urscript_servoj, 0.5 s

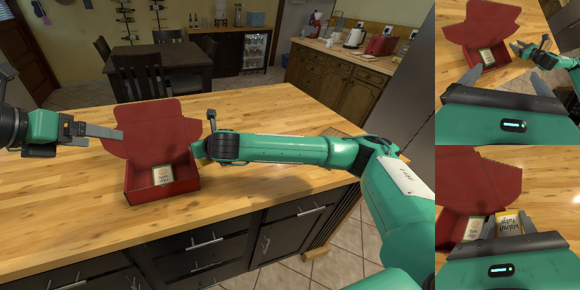R joints 72 42 -79 118 -153 71 69, 659 -122 134, 80 16 -57, 20 -98 1, 54. L joints 61 40 -29 127 -101 88 45, 523 121 315, 44 -63 -64, -54 -76 37, 110. Torso joints 681. Base. Head -17 39. Camera 138 -25 563, 74 -23 -63, -30 -96 0
servoj([1.2573, 0.7368, -1.3843, 2.0550, -2.6705, 1.2314, 1.2045]) # right
rq_move(130) # right
servoj([1.0635, 0.6973, -0.5061, 2.2235, -1.7707, 1.5274, 0.7802]) # left
rq_move(0) # left
set_torso([0.681])
set_base([0.000, 0.000, 0.0000])
set_head([-0.3001, 0.6789])

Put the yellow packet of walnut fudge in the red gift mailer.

servoj([1.2902, 0.3474, -1.4246, 1.8344, -2.7456, 1.5234, 1.3859]) # right
rq_move(154) # right
servoj([1.0667, 0.6970, -0.5043, 2.2228, -1.7674, 1.5290, 0.7813]) # left
set_torso([0.679])
set_base([0.000, 0.000, -0.0001])
set_head([-0.3027, 0.6781])
